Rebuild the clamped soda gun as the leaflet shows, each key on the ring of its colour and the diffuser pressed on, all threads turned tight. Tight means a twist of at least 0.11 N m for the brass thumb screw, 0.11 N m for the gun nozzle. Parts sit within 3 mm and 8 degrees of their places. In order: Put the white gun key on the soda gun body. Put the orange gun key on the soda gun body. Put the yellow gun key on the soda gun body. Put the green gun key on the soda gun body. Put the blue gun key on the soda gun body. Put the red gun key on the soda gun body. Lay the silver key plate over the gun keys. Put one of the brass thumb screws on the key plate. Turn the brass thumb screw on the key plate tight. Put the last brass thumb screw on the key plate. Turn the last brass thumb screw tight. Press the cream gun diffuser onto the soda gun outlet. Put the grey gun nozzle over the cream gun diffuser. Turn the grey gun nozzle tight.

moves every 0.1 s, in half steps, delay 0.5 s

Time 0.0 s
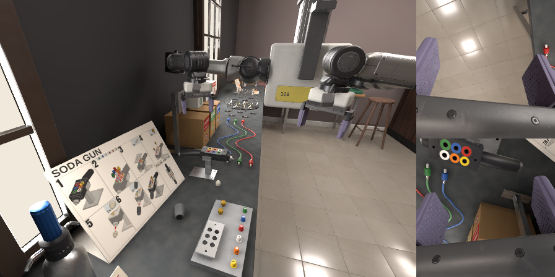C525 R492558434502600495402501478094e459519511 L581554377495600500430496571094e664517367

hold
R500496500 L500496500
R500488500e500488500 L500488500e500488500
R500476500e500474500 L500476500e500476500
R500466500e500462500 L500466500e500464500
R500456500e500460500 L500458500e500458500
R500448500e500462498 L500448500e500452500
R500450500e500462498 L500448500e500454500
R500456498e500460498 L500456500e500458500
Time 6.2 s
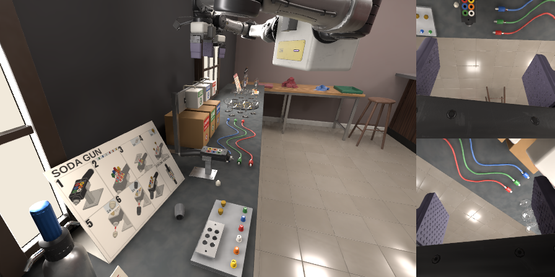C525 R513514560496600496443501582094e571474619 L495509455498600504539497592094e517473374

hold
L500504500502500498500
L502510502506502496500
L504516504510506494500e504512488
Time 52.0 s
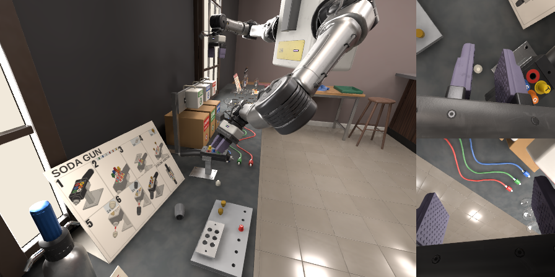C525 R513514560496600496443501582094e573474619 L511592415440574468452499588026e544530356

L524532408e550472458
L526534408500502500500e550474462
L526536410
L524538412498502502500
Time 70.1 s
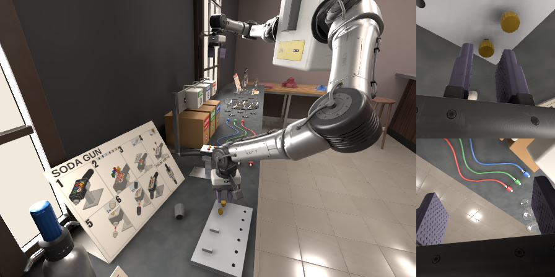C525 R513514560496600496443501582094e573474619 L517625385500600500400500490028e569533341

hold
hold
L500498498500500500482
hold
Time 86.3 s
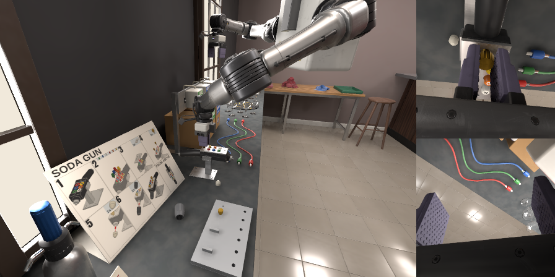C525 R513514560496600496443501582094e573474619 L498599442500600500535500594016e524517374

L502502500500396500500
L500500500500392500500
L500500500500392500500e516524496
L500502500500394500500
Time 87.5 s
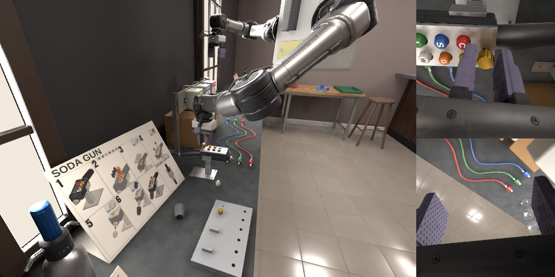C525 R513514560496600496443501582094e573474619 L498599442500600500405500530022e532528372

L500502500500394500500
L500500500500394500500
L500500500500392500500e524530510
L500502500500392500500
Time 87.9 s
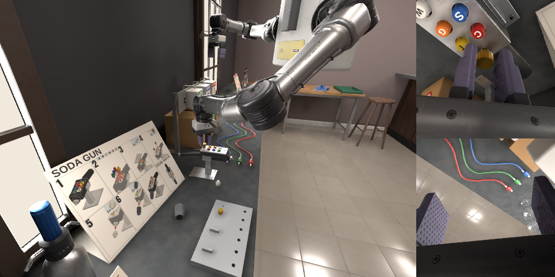C525 R513514560496600496443501582094e573474619 L498599442500600500413500451022e536534373

L500500500500394502500
L500500502500394502500
L500500500500392500500e528530522
L500500500500392500500
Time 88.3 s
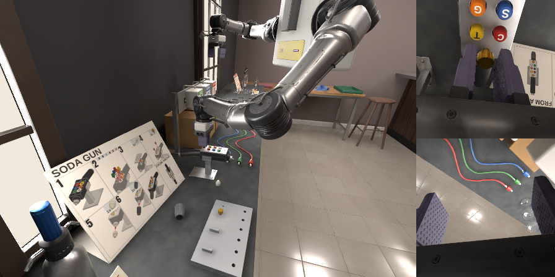C525 R513514560496600496443501582094e573474619 L498599442501600500476500403022e542542375

L500500500500392500500
L502502500500394500500
L500500500500394500500e530530532
L500500500500394500500
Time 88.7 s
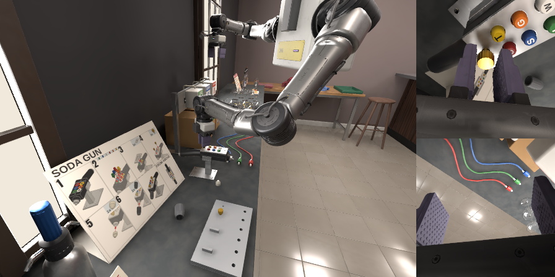C525 R513514560496600496443501582094e573475619 L498599442500600500554500416022e548549378

L500500500498394500500
L500500502498400500500e528524540
L500500502500438502500
L500500498500478502500
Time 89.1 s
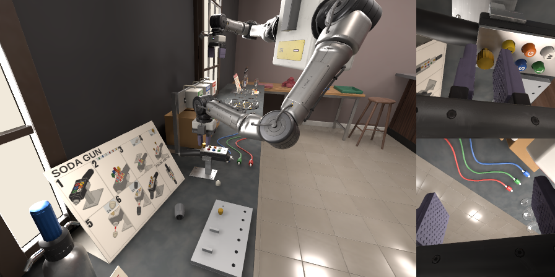C525 R513514560496600496443501582094e573474619 L498599442500600500598500482022e555557384

hold
L498500502500502500489
hold
L500500500
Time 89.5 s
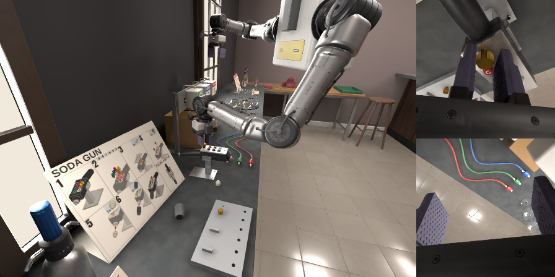C525 R513514560496600496443501582094e573474619 L498599442501600500584500554022e562563393

hold
hold
L500500500500500500493
hold
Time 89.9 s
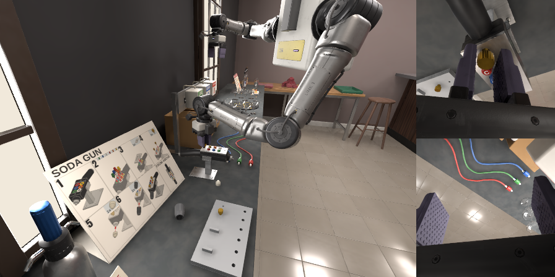C525 R513514560496600496443501582094e573474619 L498599442500600500582500557021e563563394

hold
L500500500500546500500
L500500500500592500500
L500500500500606500500e466470454
L500500500500606500500
L500500498498608500500
L500500500498608500500
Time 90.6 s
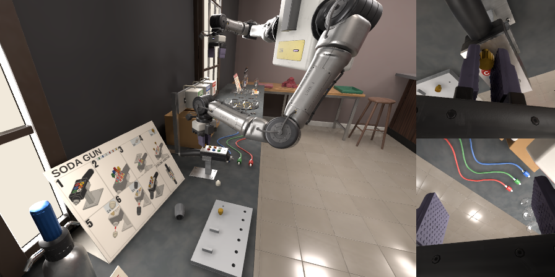C525 R513514560496600496443501582094e573474619 L498599442500600500584500554016e563563394

L500500500500608500500e466464468
L500500500500608500500
L500500500500606500500
L500500500500608500500
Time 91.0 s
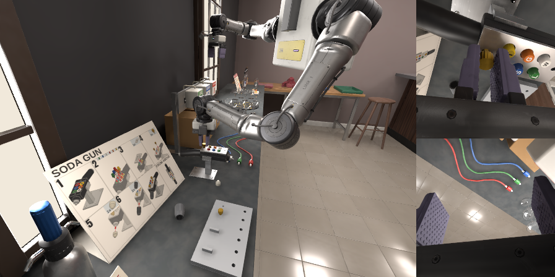C525 R513514560496600496443501582094e573474619 L498599442500600500597500476016e556557385

L500500500500608500500
L498500500500606500500e468462484
L498500500500608500500
L498500500500608500500
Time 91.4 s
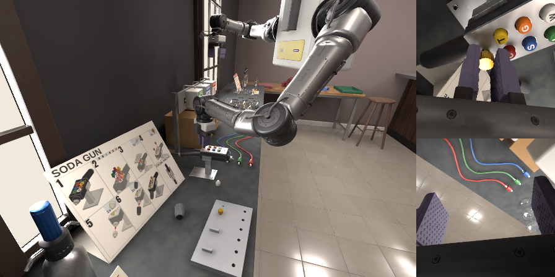C525 R513514560496600496443501582094e573474619 L498599442500600500549500413016e549550379

L500500500500608500500
L500500500500608500500
L500500500500608500500
L500500500500608500500e474464496
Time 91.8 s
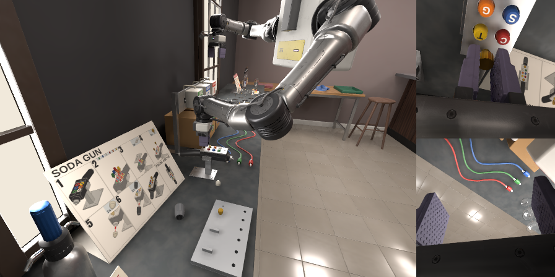C525 R513514560496600496443501582094e573474619 L498599442500600500470500405016e543543375

L500500500500608500500
L500500500500608500500
L500500500500608500500
L500500500500608500500
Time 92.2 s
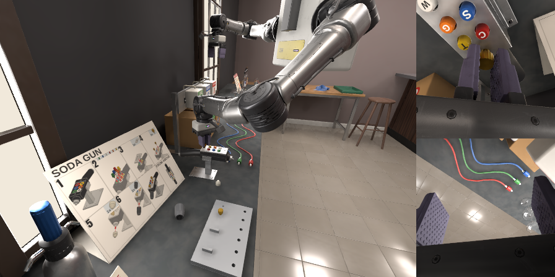C525 R513514560496600496443501582094e573474619 L498599442500600500409500458016e537536373

L500500500500606500500
L500500500500606500500e478466502
L500498500500608500500
L502498500500608502500
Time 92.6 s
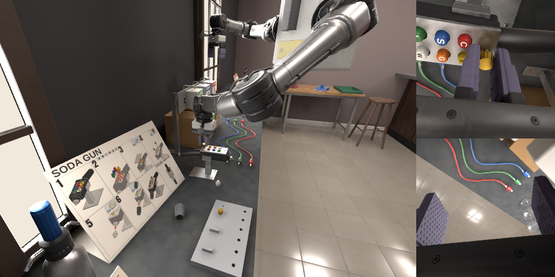C525 R513514560496600496443501582094e573474619 L498599442500600500407500537016e532529372

L502498500500608500500
L502498500500600500510
L502498500500562500506
L502498500500522500500
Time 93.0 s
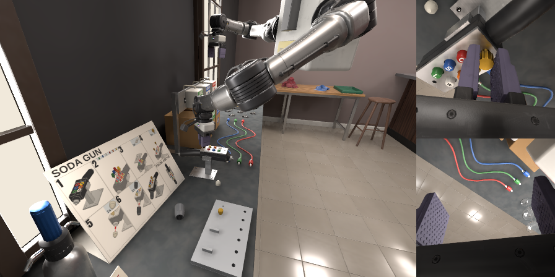C525 R513514560496600496443501582094e573474619 L498599442501600500464500593016e528522373

hold
hold
L498500500
L498500500500492500500
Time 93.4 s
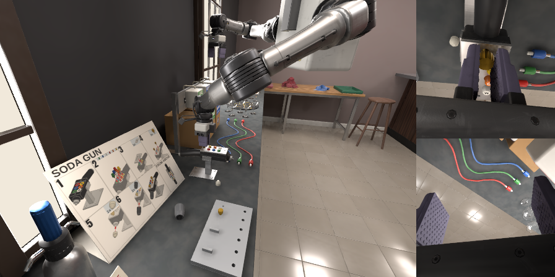C525 R513514560496600496443501582094e573474619 L498599442500600500537500593016e524516374

L500500500500454500500
L500500500500414500500e510518496
L502502500500396500500
L500500500500394500500
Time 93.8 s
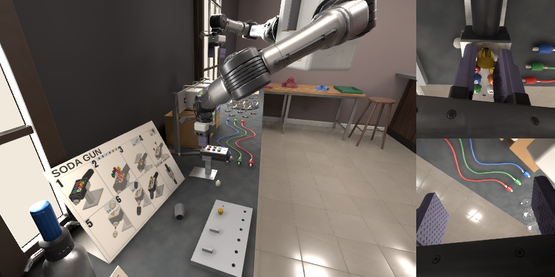C525 R513514560496600496443501582094e573474619 L498599442500600500541500591022e524516374

L500500500500392500500
L500500500500392500500
L500500500500392500500
L500500500500394500500e516524500
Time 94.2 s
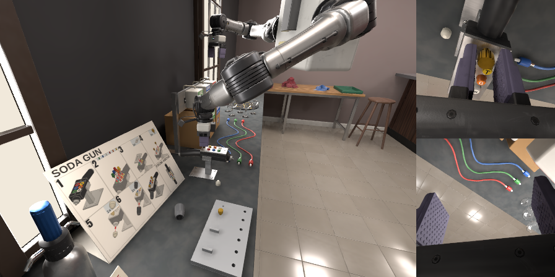C525 R513514560496600496443501582094e573474619 L498599442500600500498500600022e525518373

L500502500500394500500
L500500500500392500500
L502500500500392500500
L500500500500392500500
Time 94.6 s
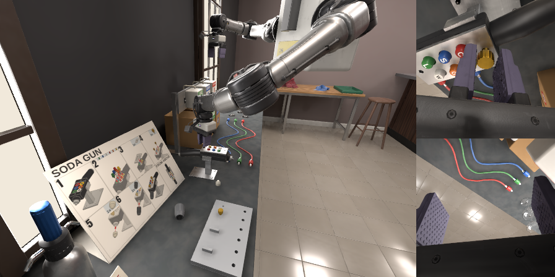C525 R513514560496600496443501582094e573474619 L498599442500600500426500567022e529525372

L500500502500392500500
L500500502500394500500e520528506
L500502500500394500500
L500500500500394500500
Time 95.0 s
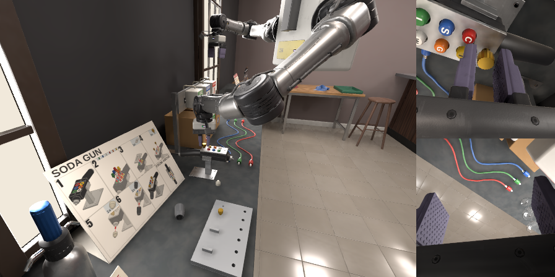C525 R513514560496600496443501582094e573474619 L498599442500600500400500492022e534531372

L500500500500392500500
L500500500500392502500
L500502500498392500500e526530514
L500500500500394500500
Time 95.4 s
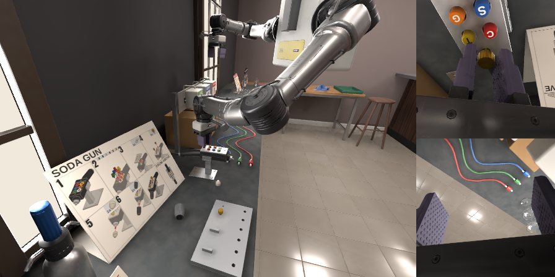C525 R513514560496600496443501582094e573474619 L498599442500600500438500422022e539538373

L498500500500394502500
L500500500500392500500
L500500502500392500500e528530526
L500500500500394500500
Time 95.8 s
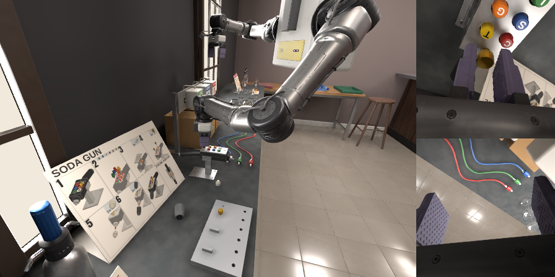C525 R513514560496600496443501582094e573474619 L498599442500600500515500401022e545545376

L500500500500394500500
L502502500500394500500
L500500502500392500500e532528538
L500500500500400500500
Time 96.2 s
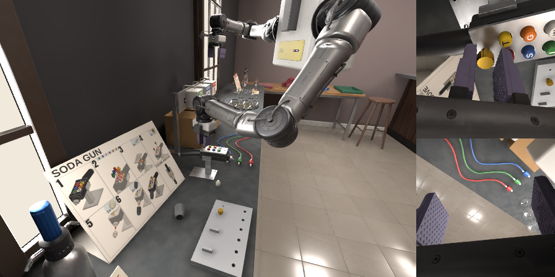C525 R513514560496600496443501582094e573474619 L498599442500600500582500443022e551553380

L500500498498438500500
hold
L498500500
L498500502500500502489
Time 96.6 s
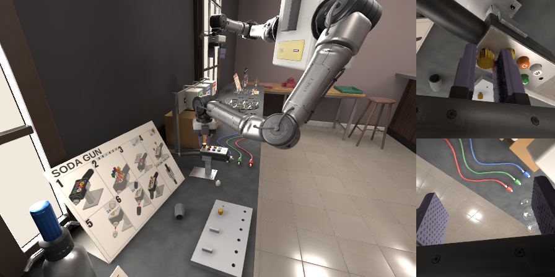C525 R513514560496600496443501582094e573474619 L498599442500600500598499521022e558559388

L500500502
hold
hold
hold
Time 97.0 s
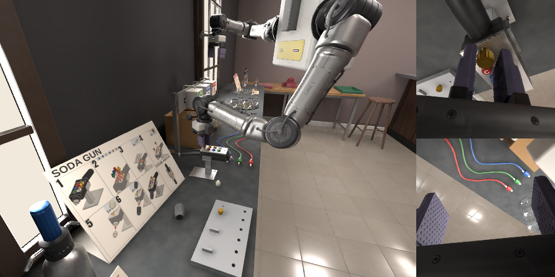C525 R513514560496600496443501582094e573474619 L498599442501600500583500556022e562563393

hold
L500500500500502500494
hold
hold
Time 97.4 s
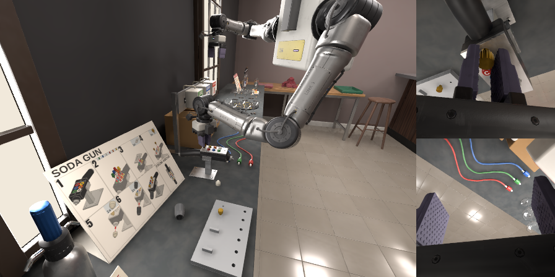C525 R513514560496600496443501582094e573474619 L498599442500600500583500556016e563563393

L500500500500544500500
L500500500500590500500e470474460
L500498500500606500500
L500498500500608500500
L500498500500608500500
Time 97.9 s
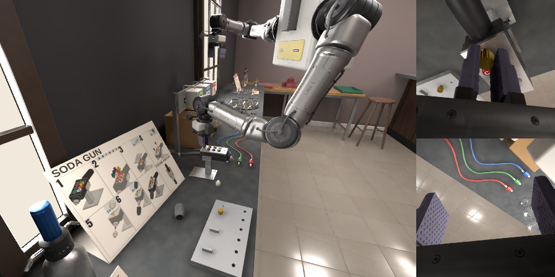C525 R513514560496600496443501582094e573474619 L498599442500600500583500555016e562563393

L500498500500606500500e464464466
L500498500498606500500
L500498500498608500500
L500498500500608500500
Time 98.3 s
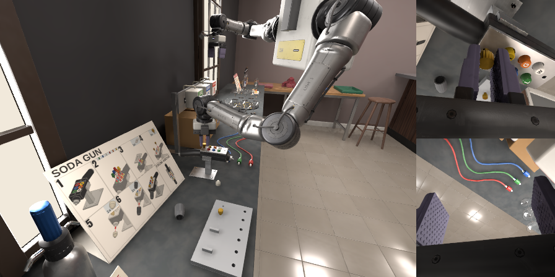C525 R513514560496600496443501582094e573474619 L498599442500600500600500495016e558559387

L500498500500608500500
L500498500500608500500e468464482
L500498500500608500500
L500498500498606500500
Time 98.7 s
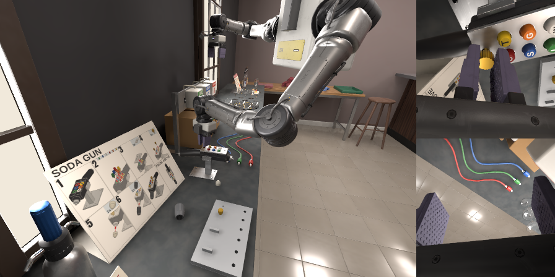C525 R513514560496600496443501582094e573474619 L498599442500600500565500424016e550551380

L500498500498606500500
L500498500500608500500
L500498500500608500500e472464492
L500498500500608500500
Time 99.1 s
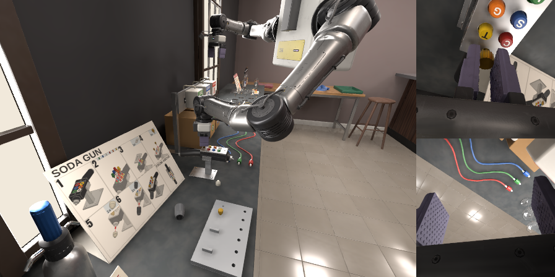C525 R513514560496600496443501582094e573474619 L498599442500600500488500401016e544544375

L500498500500608500500
L500498500500608500500
L500498500498608500500
L500498500498606500500e476466502
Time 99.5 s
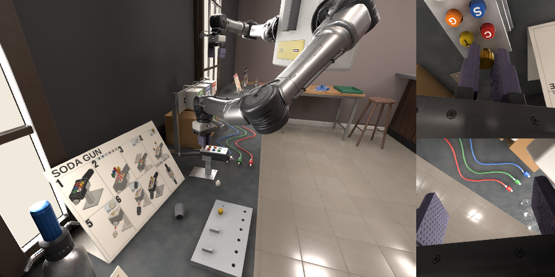C525 R513514560496600496443501582094e573474619 L498599442500600500419500441016e538537373

L500498500500606500500
L500498500500608500500
L500498500500608500500
L500498500500608500500
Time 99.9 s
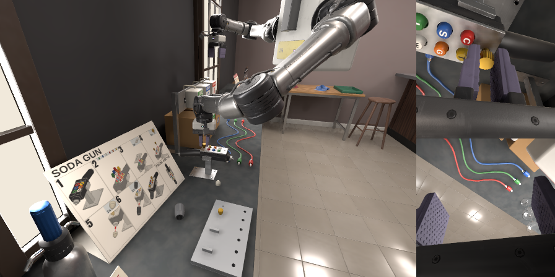C525 R513514560496600496443501582094e573474619 L498599442500600500402500519016e533530372

L500498500500608500500
L500498500500608500500e480468508
L500498500500600500510
L500498500500562500506
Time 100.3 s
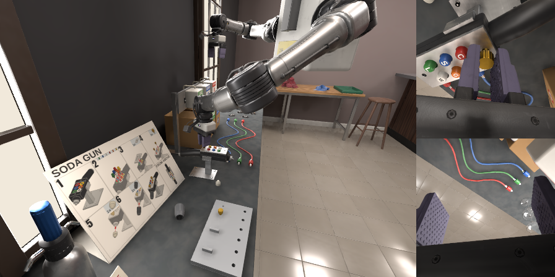C525 R513514560496600496443501582094e573474619 L498599442500600500447500584016e529523372

hold
hold
L500500500500492500500
L500500500500454500500
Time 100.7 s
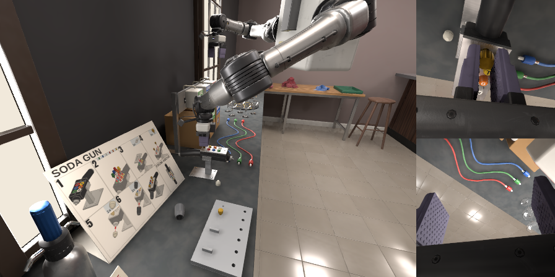C525 R513514560496600496443501582094e573474619 L498599442500600500525500597016e525517374

L500500498500414500500
L500500498500394500500
L500502500500390500500e514526498
L500502502500392500500
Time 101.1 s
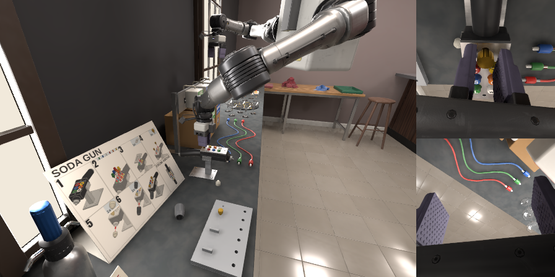C525 R513514560496600496443501582094e573474619 L498599442500600500541500591022e523515374

L500500500500392500500
L502500500500392500500
L500500500500392500500
L500500500500390500500
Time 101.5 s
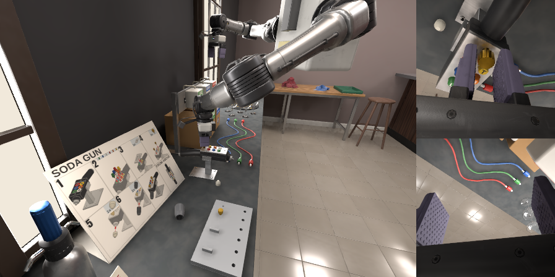C525 R513514560496600496443501582094e573474619 L498599442500600500478500597022e526519373

L500500500500390500500e518526502
L500500500500392500500
L498500500500392500500
L502502500500392500500
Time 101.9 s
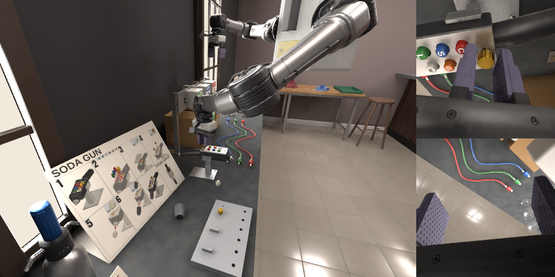C525 R513514560496600496443501582094e573474619 L498599442500600500413500550022e530526372

L502500502500392500500
L500500502500390500500
L500500500500390500500e522530510
L500500500500392500500
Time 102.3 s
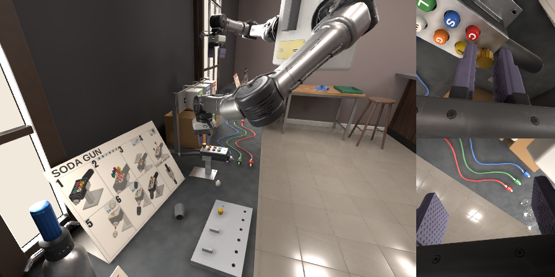C525 R513514560496600496443501582094e573474619 L498599442500600500405500470022e535532372

L498500500500392500500
L500502500500392500500
L502500500500400500500e524528516
L500500500500438500500
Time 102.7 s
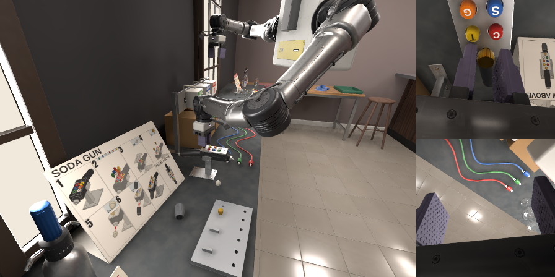C525 R513514560496600496443501582094e573474619 L498599442500600500458500409022e540540374

L498500500500478500500
hold
L500500500500500502485
hold
